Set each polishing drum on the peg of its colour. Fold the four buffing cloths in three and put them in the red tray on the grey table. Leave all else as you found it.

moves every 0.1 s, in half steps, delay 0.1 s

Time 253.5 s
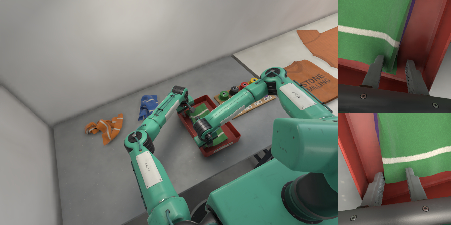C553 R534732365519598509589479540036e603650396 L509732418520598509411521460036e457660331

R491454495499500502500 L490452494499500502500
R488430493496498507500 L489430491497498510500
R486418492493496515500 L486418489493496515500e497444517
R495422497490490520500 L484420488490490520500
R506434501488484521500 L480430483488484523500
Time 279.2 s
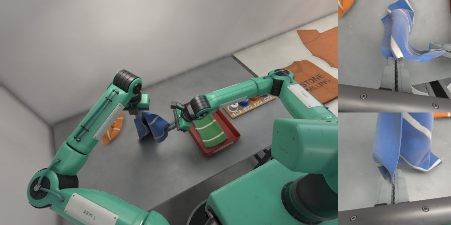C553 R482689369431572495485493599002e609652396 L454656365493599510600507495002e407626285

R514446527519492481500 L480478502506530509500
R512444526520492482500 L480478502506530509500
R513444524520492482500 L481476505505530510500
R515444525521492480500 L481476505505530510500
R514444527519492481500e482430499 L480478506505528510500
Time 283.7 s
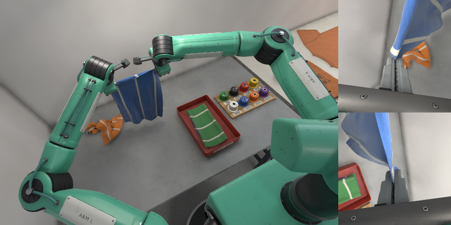C553 R476638416478584549465446576002e581598388 L424637393477584550535555424002e407621283

hold
hold
hold
hold
hold
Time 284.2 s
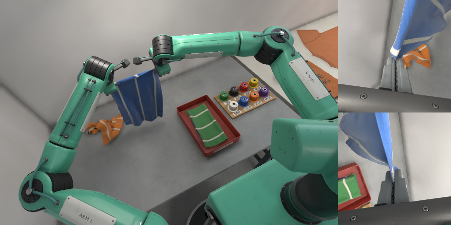C553 R476638416478584549465446576002e581598388 L424637393477584550535555424002e407621283

hold
hold
hold
hold
hold
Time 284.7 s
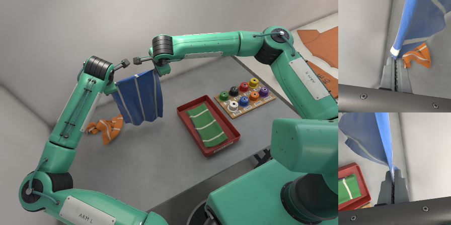C553 R476638416478584549465446576002e581598388 L424637393477584550535555424002e407621283

hold
hold
hold
hold
hold
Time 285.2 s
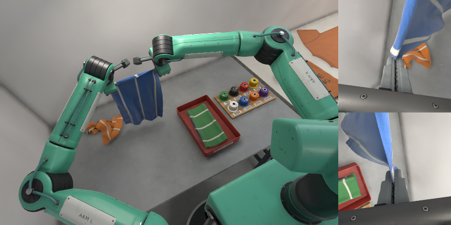C553 R476638416478584549465446576002e581598388 L424637393477584550535555424002e407621283

hold
hold
hold
hold
hold
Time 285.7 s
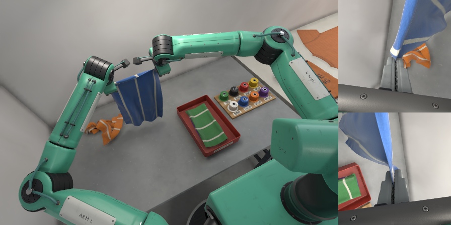C553 R476638416478584549465446576002e581598388 L424637393477584550535555424002e407621283

hold
hold
hold
hold
hold
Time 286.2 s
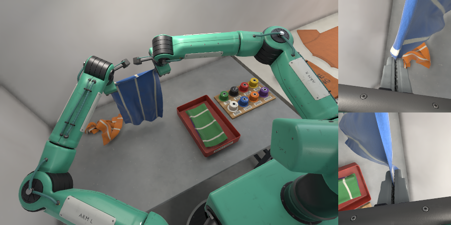C553 R476638416478584549465446576002e581598388 L424637393477584550535555424002e407621283

hold
hold
hold
hold
hold
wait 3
